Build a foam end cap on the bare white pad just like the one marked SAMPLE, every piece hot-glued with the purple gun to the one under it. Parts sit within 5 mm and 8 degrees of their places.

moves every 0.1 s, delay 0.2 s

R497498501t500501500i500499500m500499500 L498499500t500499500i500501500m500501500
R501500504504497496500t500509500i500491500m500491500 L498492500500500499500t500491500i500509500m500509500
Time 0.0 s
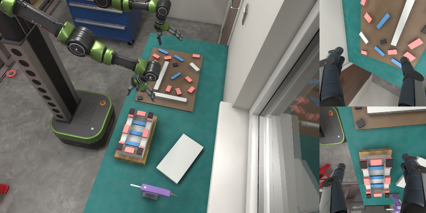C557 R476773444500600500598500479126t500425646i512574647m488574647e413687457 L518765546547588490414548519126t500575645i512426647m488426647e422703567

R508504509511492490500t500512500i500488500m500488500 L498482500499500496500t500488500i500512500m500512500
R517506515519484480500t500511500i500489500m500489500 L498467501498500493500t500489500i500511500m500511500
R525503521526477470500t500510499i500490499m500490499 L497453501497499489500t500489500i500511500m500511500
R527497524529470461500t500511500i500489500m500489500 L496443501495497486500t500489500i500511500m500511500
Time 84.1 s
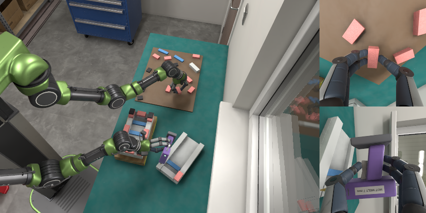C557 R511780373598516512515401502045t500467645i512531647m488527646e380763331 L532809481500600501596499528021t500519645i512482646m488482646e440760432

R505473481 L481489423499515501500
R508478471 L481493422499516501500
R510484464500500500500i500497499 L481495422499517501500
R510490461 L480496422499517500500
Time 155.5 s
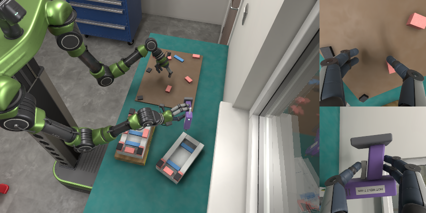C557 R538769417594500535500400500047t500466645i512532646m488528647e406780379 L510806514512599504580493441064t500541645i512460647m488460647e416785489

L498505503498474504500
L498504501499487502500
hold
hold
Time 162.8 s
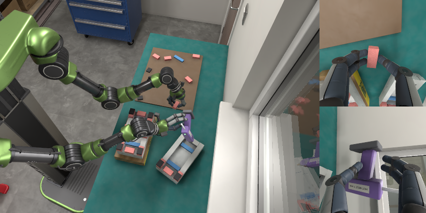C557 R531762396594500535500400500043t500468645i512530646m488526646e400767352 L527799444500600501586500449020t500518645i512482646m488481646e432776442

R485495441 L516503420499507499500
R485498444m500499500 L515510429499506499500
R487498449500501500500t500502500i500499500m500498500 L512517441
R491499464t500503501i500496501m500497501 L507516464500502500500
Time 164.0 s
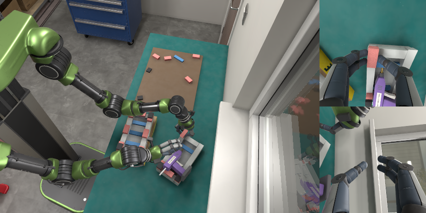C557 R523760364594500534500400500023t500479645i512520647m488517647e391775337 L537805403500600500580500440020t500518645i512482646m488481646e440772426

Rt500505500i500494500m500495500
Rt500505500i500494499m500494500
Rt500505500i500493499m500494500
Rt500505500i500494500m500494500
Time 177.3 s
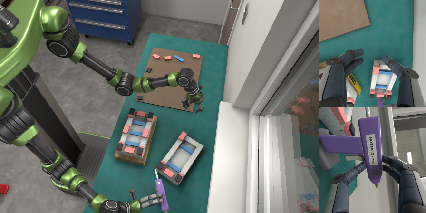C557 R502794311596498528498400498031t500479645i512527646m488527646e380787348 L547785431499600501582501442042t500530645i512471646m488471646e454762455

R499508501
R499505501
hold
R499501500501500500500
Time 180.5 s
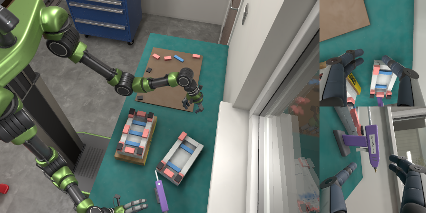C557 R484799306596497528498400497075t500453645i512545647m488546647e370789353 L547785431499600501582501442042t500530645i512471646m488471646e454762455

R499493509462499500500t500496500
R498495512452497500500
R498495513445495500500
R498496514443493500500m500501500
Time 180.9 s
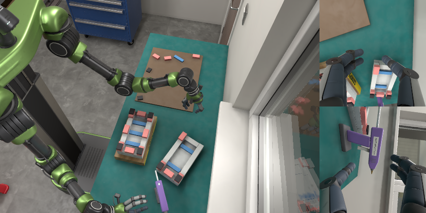C557 R484798308596506528498404527082t500450645i512549647m488549647e368789355 L547785431499600501582501442042t500530645i512471646m488471646e454762455

R499497514443490500500
R498498513444487500500
R499498512447486500500
R498499511453486500500
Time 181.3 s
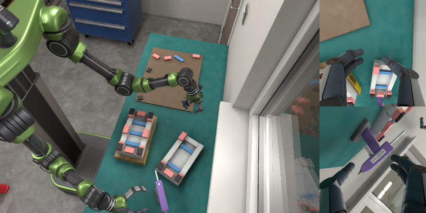C557 R484798313593526527492444582083t500449645i512549647m488550647e362789361 L547785431499600501582501442042t500530645i512471646m488471646e454762455

R499501509464489500500
R499502506476492500500
R499502503488496500500
hold
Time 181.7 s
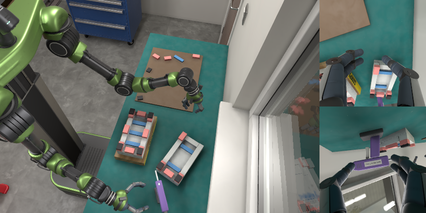C557 R483798316588540523477494597083t500449645i512549647m488550647e357789364 L547785431499600500582501442042t500530645i512471646m488471646e454762455

hold
hold
hold
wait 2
R499500500
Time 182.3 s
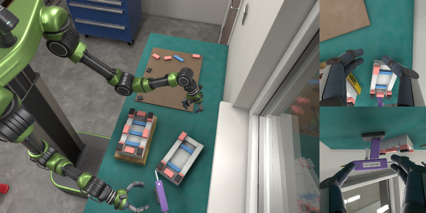C557 R483799316588542523475500597083t500449645i512549647m488550647e356789364 L547785431499600500582501442042t500530645i512471646m488471646e454762455

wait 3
R506504502500499500500t500505500i500496500m500496500
R514509505
R522513506t500505500i500496500m500496500
R526515507500499500500t500505500i500496500m500495500
R530516508t500505500i500496500
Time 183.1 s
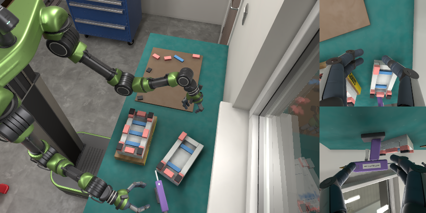C557 R484800317588542523474500597080t500451645i512548647m488548647e357789364 L547785431499600500582501442042t500530645i512471646m488471646e454762455

R532516510t500505500i500495500m500495500
R529514509t500505500i500495500m500495500
R522510507t500505500i500495500m500495500
R512505504t500505500i500495500m500495500
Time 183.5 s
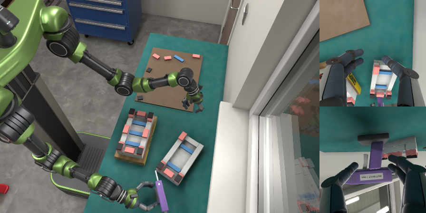C557 R496806320587542524473500596068t500458645i512542647m488543647e364789360 L547785431499600501582501442042t500530645i512471646m488471646e454762455

Rt500505500i500495500m500495500
Rt500505500i500495500m500495500
Rt500501500i500495500m500495500
Ri500495500m500495500
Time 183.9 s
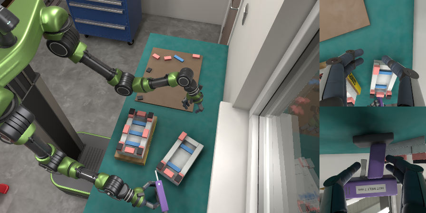C557 R502809321587542524473500596056t500464645i512537647m488537647e368789358 L547785431499600500582501442042t500530645i512471646m488471646e454762455

Rt500499500i500499500m500494500
Rm500494500
Rm500494500
Rt500502500i500498500m500499500
Rt500506499i500495499m500497499
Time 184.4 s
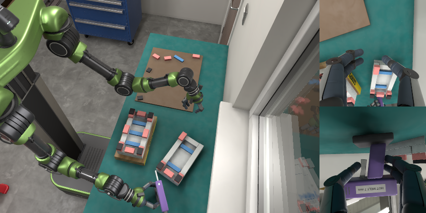C557 R502809322587542524473500596052t500463646i512534647m488529647e368789358 L547785431499600500582501442042t500530645i512471646m488471646e454762455

Rt500507499i500494499m500496499
hold
Rt500506499i500494499m500494499
R499498500 L498499502500501500500t500505500i500496500m500495500
R499494500 L494499511500509498500t500511500i500489500m500489500
R499488500 L489499524500518495500
R499479500 L482500541500529490500
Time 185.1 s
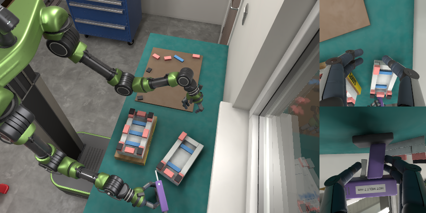C557 R502809322587542524473500596048t500466645i512533647m488529647e368789358 L547785431499600501581501442046t500532645i512469646m488469646e454762455

R499471501 L477500553502538486500
R500459503 L474501560505542482500m500498500
R502451505502500500500 L473501562508544479500
R508449512507501502500 L473501561512542476500
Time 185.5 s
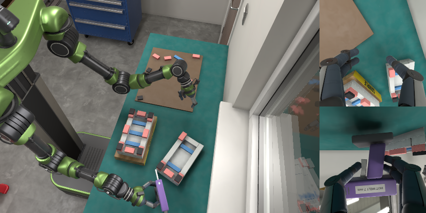C557 R502802321587542524473500596048t500466645i512532647m488528647e368789358 L541785445513599500555493416063t500541645i512461646m488461646e448768463

R515454520512502503500 L473501560517541475500
R522463528517503504500 L473502559523538474500
R526472534520504505500 L473503559528536474500
R528480537522504505500 L474504558533532475500
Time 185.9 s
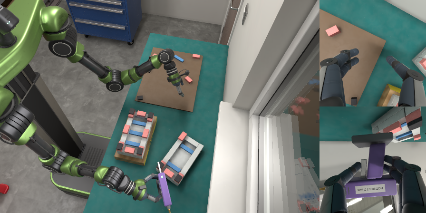C557 R505785326587542527475490596048t500466645i512532647m488528647e374789356 L533785467542591502505500400064t500541645i512460646m488460646e436776473

R529484538523504505500 L474504558537529477500
R529488539524505505500 L474504558541526481500
R530490539524505505500 L474504558544523486500
R530492539524505504500 L474504558547520493500
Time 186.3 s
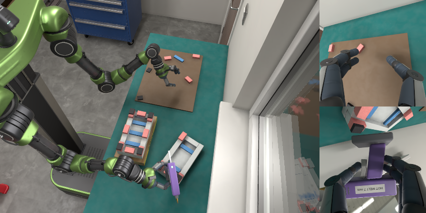C557 R516778340586539533482463591048t500465645i512532647m488528647e386786355 L524786488570570512473542413064t500541645i512460646m488460646e421783476

R530493539524505503500 L475505559548518500500
R529494539524506503500 L475504560547516508500
R529495540524506503500 L475504560546515514500
R529496540524506502500 L476505561543515521500
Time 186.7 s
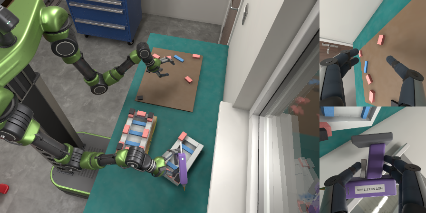C557 R527776354587532538490437577047t500465645i512532647m488527647e397783355 L516787509581553527461582458064t500541645i512460646m488460646e409787475

R529496540524506502500 L476505561540515527500
R530496540524507501500 L477506561534516534500
R530497540524507501500 L478507559529518539500
R529498539524507500500 L479509559521521543500
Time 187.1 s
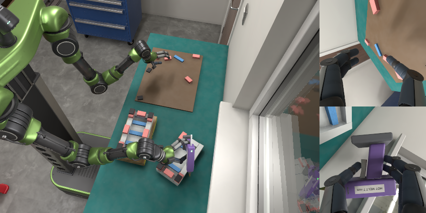C557 R538775368589523539497417556047t500465645i512531647m488527647e406779358 L508789530574556539437577510064t500541645i512460646m488460646e408787476

R529498539524507499500 L480511557514523545500
R529498540525508499500 L481518555505525546500
R528499539524508498500 L483526550497525545500
R525500536522507498500 L488537537490520538500
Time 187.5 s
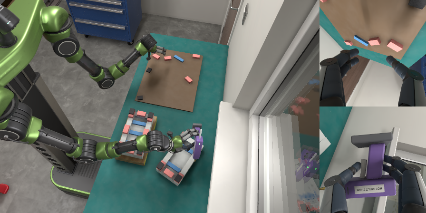C557 R549774382592512536501404529047t500465645i512531647m488527647e414775362 L500794551549579537416531545064t500541645i512460646m488460646e418783483

R521501530518506498500 L493543523487512529500
R513502519512504498500 L496536509490506517500
R505504508 L498523503495502508500
R500503500
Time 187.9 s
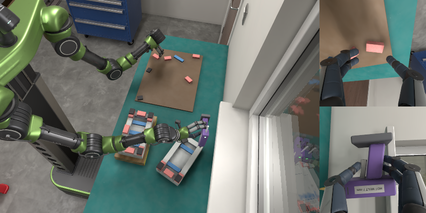C557 R559774395595502530501400503047t500465645i512531646m488527647e420770367 L496808563517597519421501562064t500541645i512460646m488460646e429776494

L499502499
hold
hold
hold
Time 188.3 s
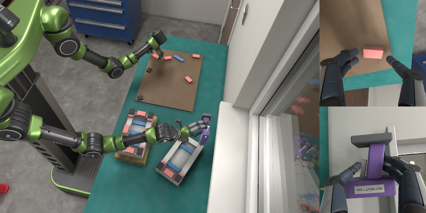C557 R559776396596500529500400500047t500465645i512531646m488527647e421770368 L495813563513598516422500563064t500541645i512460646m488460646e431774496

hold
hold
R498498499
R498498498 L498499499
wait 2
